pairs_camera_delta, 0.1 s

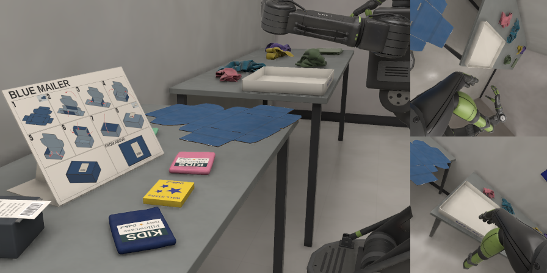R 724 -498 2092, 1 96 30, -92 -10 38, 96, tips 15 -12 123, 21 106 124, 4 106 125, -13 107 122, -28 104 102. L 357 -520 1740, 69 -44 58, 7 -75 -66, 96, tips 15 12 123, 21 -106 124, 4 -106 125, -13 -107 122, -28 -104 102. Base. Camera 466, -1 -95 -30

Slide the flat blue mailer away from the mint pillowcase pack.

R: position x=+0 y=+0 z=+0 rotation rx=+0.1 ry=+0.0 rz=+0.0 | L: position x=-55 y=-43 z=-3 rotation rx=+2.3 ry=+0.8 rz=-36.4 thumb thumb_x=+0 thumb_y=+0 thumb_z=+0 ring ring_x=+0 ring_y=+0 ring_z=+0 | base forward=+0 left=+0 turn_left=+0.0
